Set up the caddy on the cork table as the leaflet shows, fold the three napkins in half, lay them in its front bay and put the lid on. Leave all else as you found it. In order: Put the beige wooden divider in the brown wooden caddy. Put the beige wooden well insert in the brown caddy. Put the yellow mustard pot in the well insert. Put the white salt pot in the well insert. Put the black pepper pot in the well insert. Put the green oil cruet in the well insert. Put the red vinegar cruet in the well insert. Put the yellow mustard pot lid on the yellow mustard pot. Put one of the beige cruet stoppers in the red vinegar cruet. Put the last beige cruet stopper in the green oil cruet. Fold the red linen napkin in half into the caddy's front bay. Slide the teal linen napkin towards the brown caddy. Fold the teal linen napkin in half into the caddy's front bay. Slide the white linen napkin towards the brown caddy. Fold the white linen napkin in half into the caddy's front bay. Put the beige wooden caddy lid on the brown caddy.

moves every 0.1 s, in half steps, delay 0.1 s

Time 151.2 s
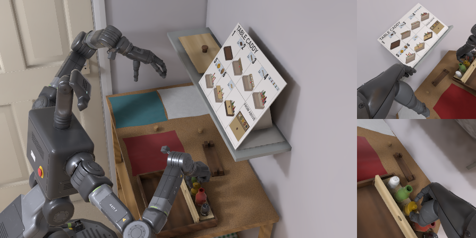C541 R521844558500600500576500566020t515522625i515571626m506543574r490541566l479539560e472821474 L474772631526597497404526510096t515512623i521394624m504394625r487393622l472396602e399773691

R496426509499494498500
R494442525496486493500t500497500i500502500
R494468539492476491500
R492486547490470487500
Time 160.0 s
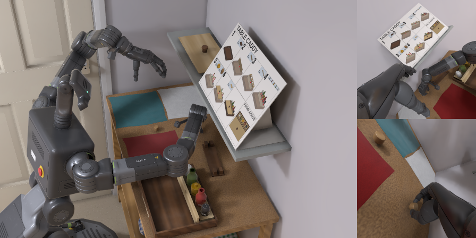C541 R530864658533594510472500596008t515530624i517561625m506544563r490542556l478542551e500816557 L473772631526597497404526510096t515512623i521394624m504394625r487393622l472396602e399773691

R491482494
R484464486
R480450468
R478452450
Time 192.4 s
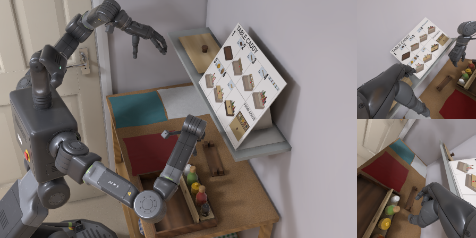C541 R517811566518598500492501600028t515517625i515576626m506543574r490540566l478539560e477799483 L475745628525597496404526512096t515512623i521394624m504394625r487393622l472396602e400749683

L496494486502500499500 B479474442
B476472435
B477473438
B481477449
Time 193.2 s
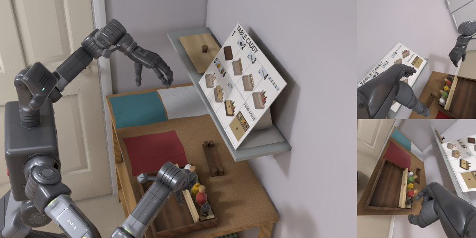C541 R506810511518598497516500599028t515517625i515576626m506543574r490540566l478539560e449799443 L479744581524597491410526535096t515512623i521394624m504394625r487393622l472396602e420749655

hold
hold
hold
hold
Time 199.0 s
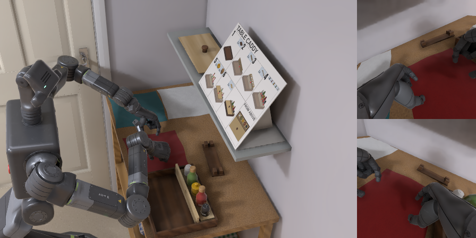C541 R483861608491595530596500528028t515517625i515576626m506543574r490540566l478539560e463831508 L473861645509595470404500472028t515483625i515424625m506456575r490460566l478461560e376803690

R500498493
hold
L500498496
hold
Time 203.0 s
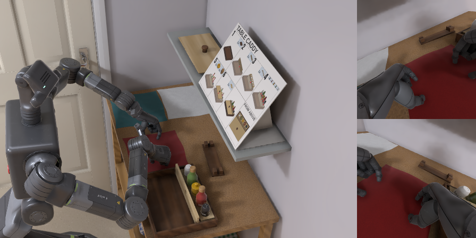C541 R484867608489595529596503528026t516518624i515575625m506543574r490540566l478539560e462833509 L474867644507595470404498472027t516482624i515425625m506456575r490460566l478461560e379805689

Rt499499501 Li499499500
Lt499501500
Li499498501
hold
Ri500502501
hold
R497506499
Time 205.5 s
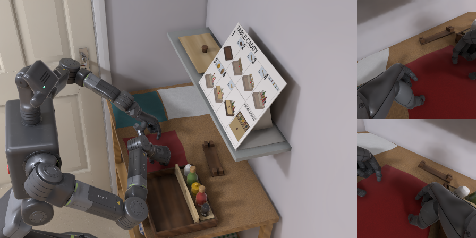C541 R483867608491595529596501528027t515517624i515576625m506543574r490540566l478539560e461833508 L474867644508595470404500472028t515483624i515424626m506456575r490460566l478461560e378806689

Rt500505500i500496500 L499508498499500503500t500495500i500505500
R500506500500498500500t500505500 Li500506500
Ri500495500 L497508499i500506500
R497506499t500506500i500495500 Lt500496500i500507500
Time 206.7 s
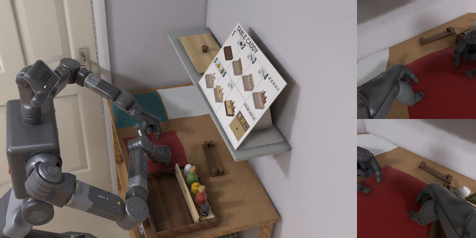C541 R484867608491595530596500528013t515528624i515569626m506543574r490540566l478539560e461833508 L474867644509595470404500472014t515472625i515429626m506456575r490460566l478461560e378806689

Rt500504500i501490499 L494506499t500495500i501508500
Rt500504500i501491499 Lt500494499i501508499
Rt499504500i500491499 Lt500494500i501510499
Rt500504500i501489499
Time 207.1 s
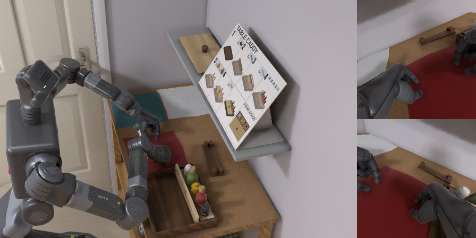C541 R484867608491595530596500528008t516532624i515567627m506543574r490540566l478539560e461833508 L474866644509595470404500472007t515467625i515434627m506456575r490460566l478461560e378806689

Rt500504500 Lt500496500i501509499
Rt500504500i501488499 L492508495t500495500i501511499
Rt500504500i501487498 Lt500495500i501511499
Rt500504500i501488498 Lt500495500i501512498
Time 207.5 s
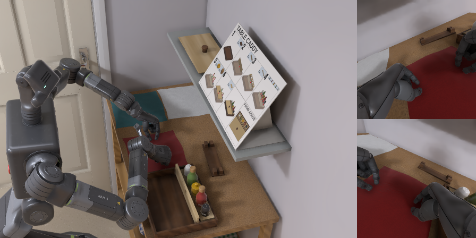C541 R484867608492595530596500528001t515538624i515564628m506543574r490540566l478539560e462833508 L474866644509595470404500472000t515460625i516437628m506456575r490460566l478461560e378806689

Rt500504500i501493498 Lt500494500i502514497
Rt500504500i501495498 Li501513497
Rt500505500 Li501509497
R493506497t500505500 Lt501486495i503519493m500500498r500500499l500500499
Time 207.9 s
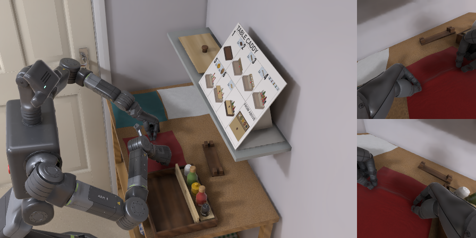C541 R484867608491595530596500528000t515542625i516560627m506543574r490540566l478539560e461833508 L474867644508595470404500472000t515455625i516445627m506456575r490460566l478461560e378806689

Lt502473487i506532485m500500497r500500497l501500497
Rt500506497i501487496 Lt504464480i507540477m500500497
R493502497t502519491i505473490m500500497r500501498l501501498 L496504498m500500497r500500497l501499497
R494498499t503531484i507464482r500500497 L496500500t505465481i507539477m500500497r500500497l501500498
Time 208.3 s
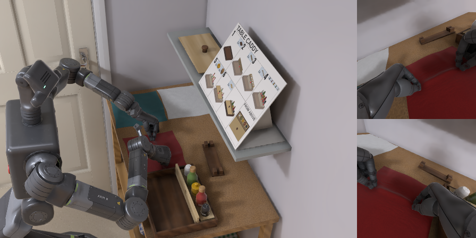C541 R484867608491595530596500528000t516547624i516558626m506543574r490540566l478539560e461833508 L474867644508595470404499472000t515454625i517446626m506456572r490460564l479461557e378806689

R496494498t504533483i508463480m500500497r500500497l501501497 L497494502m500500497l500500498
R497488499500500500500m500500497r500500497 L497488502m500500497r500500497l500500498
R499480498t504525488i506471485m500500497r500500497l501500498 L499482498m500500497l500500498
R499478498t504520491i505475489m500500497r500500497l500500498 L498478497t507469484i507536480m500500497r500499497l500499498
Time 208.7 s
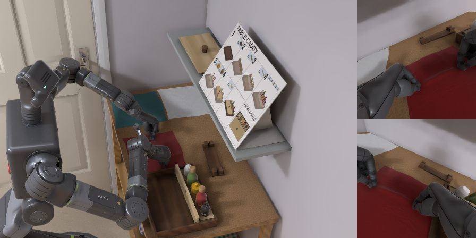C541 R483866608490595529596501528000t514548624i516555626m506543571r490540562l479540557e462833508 L473866644507595470404499472000t512453624i517447626m506456569r490460561l479460555e378805689

R499478498t504523489i506472487m500500497r500500497l500500498 L500476496t508466482i508538478m500500497l500499498
R499478498t504526487i506469485m500500497r500501497l500500498 L499476498m500500497r500499498l500499498
R499478498t504529485i507466482m500500497r500501497l500501498 L499478498m500500497r500499498
R499480498t504524486i506469484m500500497l500501498 L499482498t503503500i500503499m500500499r499499500l500500501
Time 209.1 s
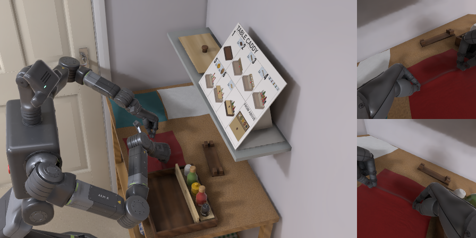C541 R483862608491595529596501528000t514547624i516555626m506544567r490541559l479540554e463831508 L473862644508595470404499472000t512453624i516447626m506455565r490459557l478459552e377804689

R499486498t504523487i506471485m500501498r500501499 L499486498m500501504r500500504l501501504
Rt504521488i505473486m500501497r500501498l500501498 Lt503502500i501502500m500501506r500501506l501501505
R498496497t504518490i505477489m500500497r500501497 L499496498t503486494i503516494m500500499r500499499l500499499
Rt502510495i503486495m500501497l500501498 Lt502490496i502511496m500500497r500500497l500499498
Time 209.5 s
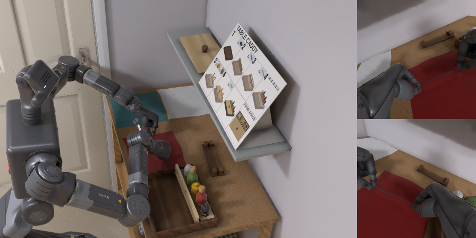C541 R483860608491595529596501528000t514546623i516554626m506545563r490542556l478541551e463831509 L473860644508595470404499472000t514458625i517447626m506456569r490459561l479460556e377803689

Rt501501498i501496499m500501497r500501498l500501498 Lt501497498i500503499
Rt500500499i501498500m500501500r499501500l501500500 Lt501498499i499499500m500500502r500500502l501501501
Rt500500499i500498499m500499503r500500501l500499501 Lt502496499i501504499m500500503r500500502
Rt500493501i500505501m500499504r500500503l501499503 Lt501503500i500497501m500500504l501501502
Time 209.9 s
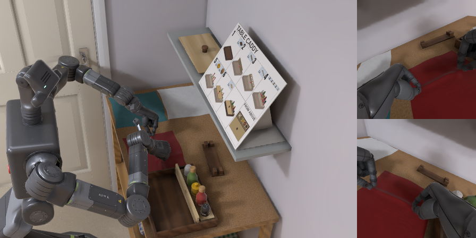C541 R483860608491595529596501528000t514543623i517554626m506546561r490543554l478542550e463831508 L474860644508595470404499472000t514459624i517448626m506456566r490459558l479459553e377803689

Rt500477502i499520502m500499506r500498507l501498506 Lt501519501i499481502m500500505r500502503l500501504
Rt500467501i498530501m500497508r500497507l501498507 Lt501531500i498468500m500500505r500502504
Rt500472500i498526499m500499505r500499507l500499504 Lt500528500m500500504l500500504
R499498498m500500503r500500504 Lt500517499r500500502l500500502
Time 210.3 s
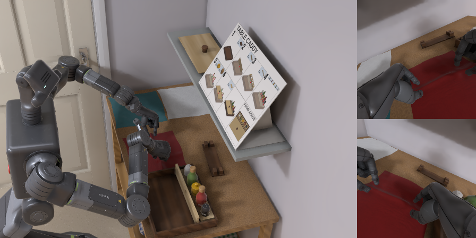C541 R483860608491595529596501528020t514523625i516572628m506543568r490540561l479540556e463831508 L474860644508595470404499472016t515475625i516431629m506456572r490461562l479461557e377803689

Ri500505498m500501504r500501503l500500502 Li500494498r500500502
Rt500499500i500500499r500500502
Lt501500500i500500499r500499501
Lt500499500
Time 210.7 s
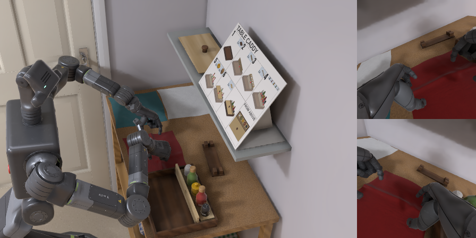C541 R483860608491595529596501528042t514507624i515586626m506543573r490541566l478539558e463831508 L474860644508595470404499472041t515492624i515415626m506456574r491461565l479461559e377803689

Rl501500501 Lt500499500
R499500498
Rt501501500i500499500 L498500497
R499502498
L498502497
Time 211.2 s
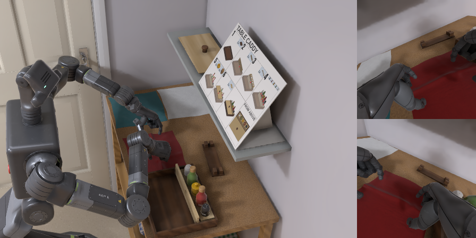C541 R483860608491595529596501528040t515509624i515585626m506543574r490540566l479539560e463831508 L473860644507595470404499472040t515491624i515416625m506456574r491460566l479461559e377803689

R498502497
L499502498
R498502497
L497502499
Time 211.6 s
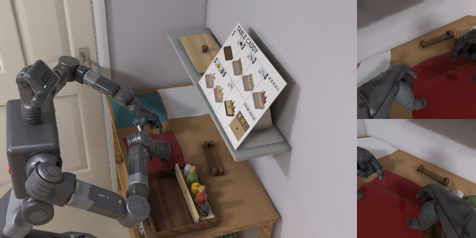C541 R483861608491595529596501528040t515509624i515585626m506543574r490540566l479539560e463831508 L473861644507595470404499472040t515491624i515416625m506456574r491460566l479461559e377803689

R496502498 L496502498
R496504498 L496502498502500499500
R496506498 L498502497
R498506497 L496504498
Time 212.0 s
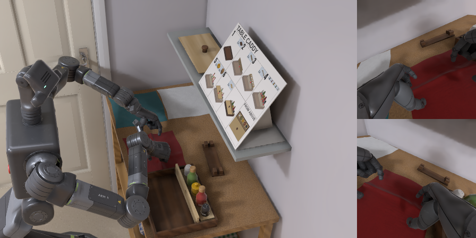C541 R483862608491595529596501528040t515509624i515585626m506543574r490540566l479539560e462832508 L473861644508595470404499472040t515491624i515416625m506456574r491460566l479461559e377804689

R498506497 L496506498
R498506497 L496508498
R498508497 L496508498
R498508497 L496508498
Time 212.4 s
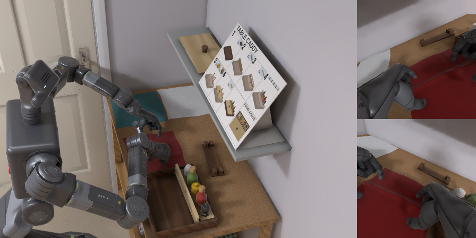C541 R483863608491595529596501528040t515509624i515585626m506543574r490540566l479539560e462833508 L473863644508595470404499472040t515491624i515416625m506456574r491460566l479461559e377804689

R498508497 L496506498501500497500
R496506498 L498506497
R496506498 L498506497
R498504497502500499500 L498506497
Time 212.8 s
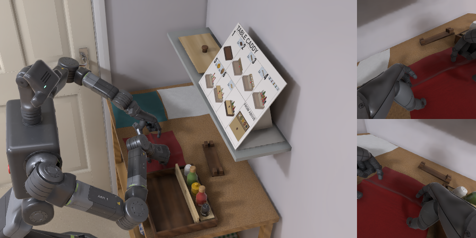C541 R482865607491595529596501528040t515509624i515585626m506543574r490540566l479539560e461833507 L472865644509595470404500472040t515491624i515416625m506456574r491460566l479461559e376805689

R499504498 L496504498
hold
hold
L499498498
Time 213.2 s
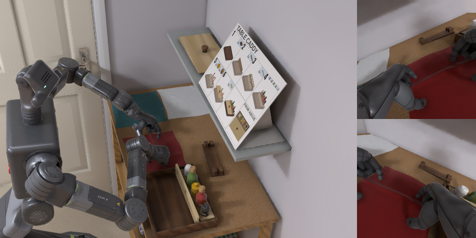C541 R482866607491595530596500528040t515509624i515585626m506543574r490540566l479539560e461834507 L472866644509595470404500472040t515491624i515416625m506456574r491460566l479461559e376805689

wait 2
R499500498 L499500498
R497504499 L500502496
R497508499 L500506496
R498508501 L501508494
R498508501 L500510496
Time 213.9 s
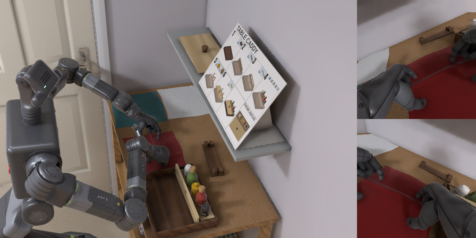C541 R482867608491595530596500528040t515509624i515585626m506543574r490540566l479539560e461834507 L472867644509595470404500472040t515491624i515416625m506456574r491460566l479461559e377806689

R498510501t500501500
hold
hold
L500508496
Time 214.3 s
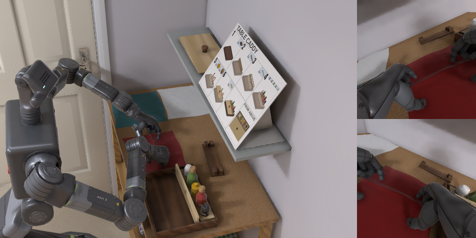C541 R482867608491595530596500528040t515509624i515585626m506543574r490540566l479539560e460835508 L472867643508595470404500472040t514491624i515416625m506456574r491460566l479461559e377806689

R500508500
Lt501499501
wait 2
Rt501502501i501500500
hold
Ri501500499 Lt502499500
hold
Ri500498500 Li499503500
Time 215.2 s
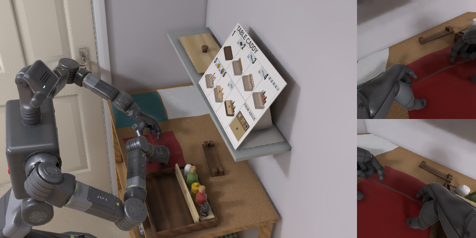C541 R482867608490595530596501528040t514509625i516584625m506543574r490540566l479539560e461834508 L472867643508595470404500472040t515491625i515416625m506456574r491460566l479461559e377806689

R499508498t500506500i499493501 L498508497t501494500i500508500
Rt500510500i499488501 Lt500489500i500512500
R499506498i500493500 Lt500489500i500505500
R499508498499502498500i500495500 L501506497t500489500i500505500
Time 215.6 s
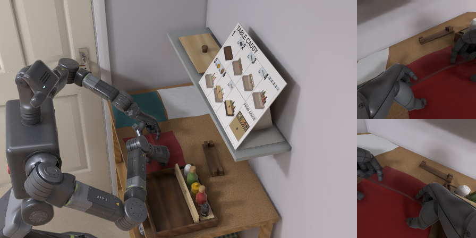C541 R482867608491595530596500529036t514510625i515579626m506543574r490540566l479539560e461834508 L472867643508595470404500472035t515490625i515424625m506456574r491460566l479461559e377806689

Rt501509499i500494499 Lt500489500i500503500
Rt501503499i500495499 Lt501489499i501512498m500500499
Rt502517497i502481496m500500498r500500498l500500498 Lt502474495i503524493m500500497r500500497l500500498
Rt503531493i504471491m500500497r500500497 Lt504462490i505533488l501500497
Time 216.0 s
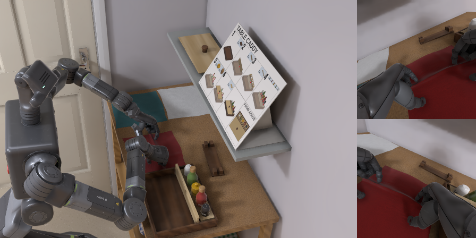C541 R481867608491595530596501528030t515512624i515571625m506543574r490540566l479539560e460835508 L472867643508595470404500472028t515487625i516433624m506456573r491460565l479461559e377806689

Rt503538490i504469488m500500497l500500497 L503506498t503464489i504526489m500500497
R503506498t502528492i503480492m500500497r500500497 Lt498511503i497479507m500500502r500500502l500500502
R501502497t500510498i500494499m500500497r500500497l501501498 L500500496t498518505i497472508l500500502
R499498498500500500500t500506499i498497500m500500497r500500497l501501498 L498498497t498519504i497475506
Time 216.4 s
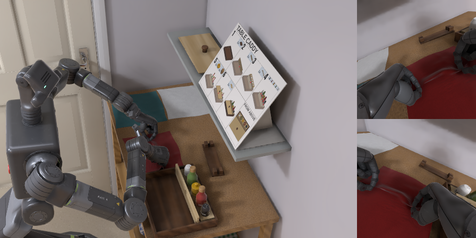C541 R482868608491595530596500528000t517535621i519549619m506543570r490540563l479540556e460835508 L473867643509595470404500472000t516464621i517443623m506456572r491460564l479461558e377806689

Rt500508498i499494499m500500497r500500497l500501498 Lt498517503m500500502r499500501l500500501
Rt501510497i501492498m500500497r500500497l500500498 Lt498514502i499492501
Rt501511497i502491498m500500497l500500498 Lt498512501
Rt501512497i502490497m500500497r500501497l500500498 Lt498512501
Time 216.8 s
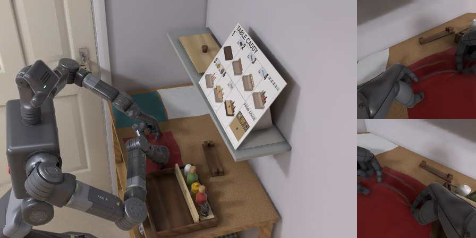C541 R482867608491595530596501528000t516535622i518549621m506544566r490540559l479540554e460835508 L473867643509595470404501472021t516476624i515426626m506456574r490460566l479461559e377806689

Rt501511497i501492497m500501498l500501498
Rt500508498i499494498m500501498 Lt498510501i499500500
R498502497t500506499i499496499r499501499l500501499 Li500501500
Rt500502500i499499501m500501499 Li500503500
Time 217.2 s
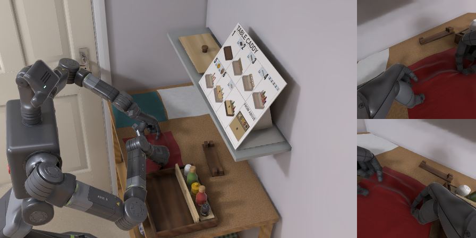C541 R482867608491595530596500528000t515535623i517549623m506545563r490541557l478542551e460835508 L473867643509595470404501472024t516480625i515425626m506456574r490460566l479461559e377806689

Rt501501500i500500501m500500501r499502500
Ri500500501m500500502r500501501l500499501 L495506496502500499500t497508500
Rt500500501m500499504r500500503l501499502 Lt497507500
Rt500499501i500501500m500499504r500499503l501499503 Lt497506500
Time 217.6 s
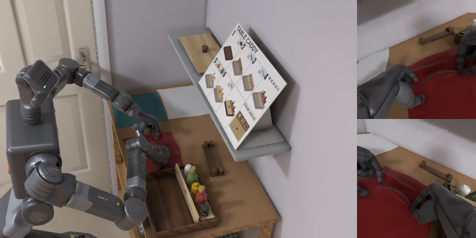C541 R482867608491595530596500528000t516535623i517551625m506544565r490542558l478541552e460835508 L473867643510595471404501472025t515482625i515427626m506456574r490460566l479461559e377806689

Rt499499501m500499504r500499504l501499503 L494506499t498505500
Rm500500503l500499503 Lt498504501i500501500
Rm500500503r500499503 Lt498503501
Rl500500502 Lt498503501
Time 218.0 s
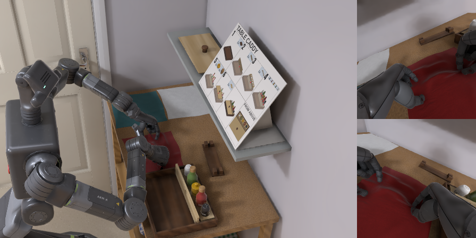C541 R482867608491595530596500528000t516536623i517552624m506544570r490541562l478540556e460835508 L472866643510595471404501472024t515481625i515427626m506456574r490460566l479461559e377806689

Rt499498501m500500502 Lt498502500
Rr500500501l501500501
Rm500500501r500500501 Lt498502500
Ri499500501m500500501 Lt498501500
Rt499497500r500500501l500500501
Rt499498500i500499500 Lt498500500
Ri500499500
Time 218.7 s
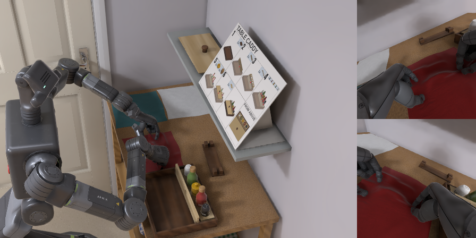C541 R482867608491595530596500528000t516536624i517552625m506544572r490541564l479540558e460835508 L472866643510595471404501472024t515481625i515427626m506456574r490460566l479461559e377806689

Ri500499500
Lt498499500
Rt499499501
Lt498499499
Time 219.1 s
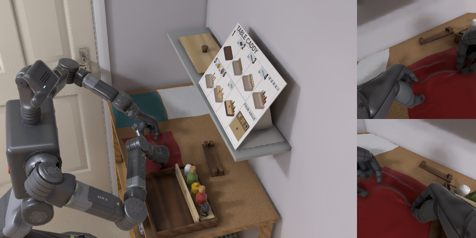C541 R482867608491595530596500528000t516536624i517551626m506544572r490541564l479540558e460835508 L472867643510595471404501472023t515480624i515427626m506456574r490460566l479461559e377806689

Lt498498499
Rt499500500i500498499
L500504500
Lt499498500i500504499
Lt500496500i500507499
Li500506500
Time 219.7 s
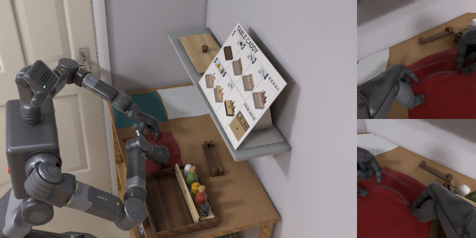C541 R482867608491595530596500528000t516536624i517551625m506544572r490541564l479540558e460835508 L472867643510595471404501472022t515480624i515429625m506456574r490460566l479461559e376806689

Li500504500
Lt500495500i500504500
Li500505500
Lt499494500
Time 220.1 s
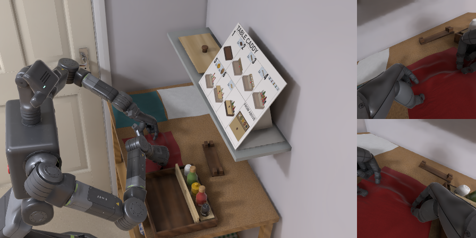C541 R482867608491595530596500528000t516536624i517551625m506544572r490541564l479540558e460835508 L472867643509595471404501472019t515479624i515435625m506456574r490460566l479461559e376806689

Li500505500
Lt500493500i501505500
Rt500509497i502489496 Lt500492499i501505500
Rt502522492i505476489m500500498r500500498l500500498 Lt500491499i501505500
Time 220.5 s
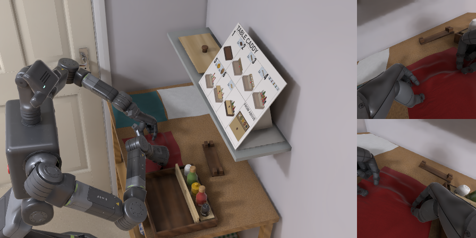C541 R482867608491595530596500528000t516536624i517551625m506544572r490541564l479540558e460835508 L472866643509595471404501472015t515479625i516441626m506456574r490460566l479461559e376806689

Rt504535482i508464478m500500497r500500497 Li500505500
Rt505538479i509461474m500500497l501501498 Li500505500
Rm500500497r500500497l501501498 Lt500490499i501506499
Rm500500497l501501498 Li501506498
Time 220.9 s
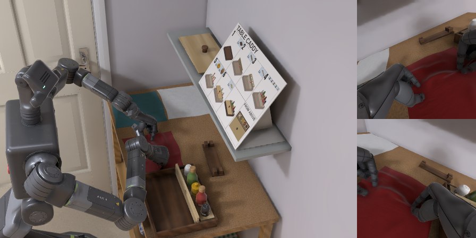C541 R482867608491595530596500528000t516537624i517550625m506544569r490541562l479540556e460835508 L472866643509595471404501472012t515478625i516447626m506456574r490460566l479461559e376806689

Rm500500497r500500497l500500498 Lt500489499i501505498
Rt505538479m500500497r500501497l500500498 Lt499489499i500502500
Ri509461473m500500497l500500498
Rm500501498r500501498l500501498 Lt500487499
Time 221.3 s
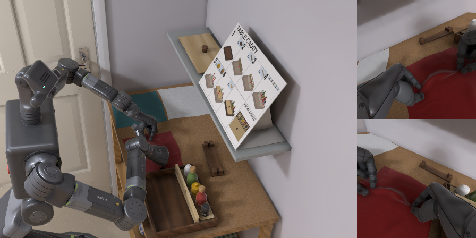C541 R482867608491595530596500528000t516537624i517550625m506544565r490541558l478541553e460835508 L472866643509595471404501472007t515476626i517452624m506456574r490460566l479461559e376806689

Rm500501498l500501498 Lt500486499i500501500
Rr500501499 Lt500485498
Lt499485498
Rr499501499 Lt499485498
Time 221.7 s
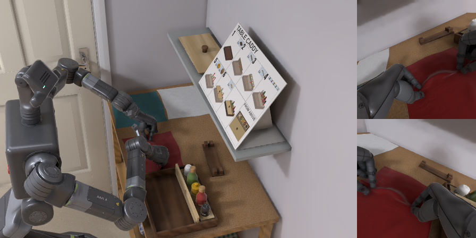C541 R482867608491595530596500528000t516537624i517550625m506545563r490542557l478542551e460835508 L472866643509595471404501472002t516471626i517453624m506456574r490460566l479461559e376806689

Lt499486498
Lt499484498
Lt499486498
Lt500479493i502511495m500500499
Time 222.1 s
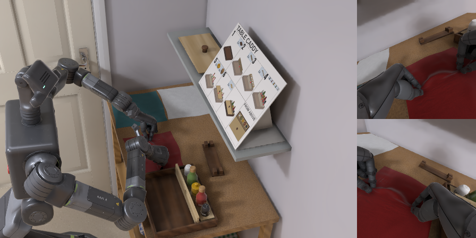C541 R482867608491595530596500528000t516537624i517550625m506545563r490543556l478542551e460835508 L472866643509595471404501472000t516466627i517452624m506456574r490460566l479461559e376806689

Lt502463485i505525486m500500497r500499498l500500498
Lt505452474i508535475r500500497l501500497
Lt505450473i508535474m500500497
Lm500500497r500500497l501499497
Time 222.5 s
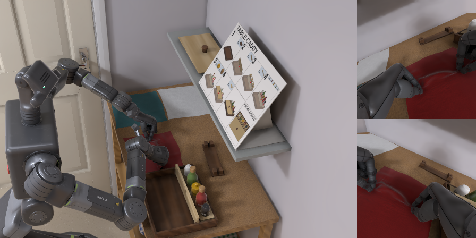C541 R482867608491595530596500528000t516537624i517550625m506545563r490543556l478542551e460835508 L472866643510595471404501472000t515463626i518456623m506456572r490460563l479461557e376806689

Lm500500497r500500497
Lm500500497l500500498
Lm500500497r500499497l500500498
Lm500500497l500500498
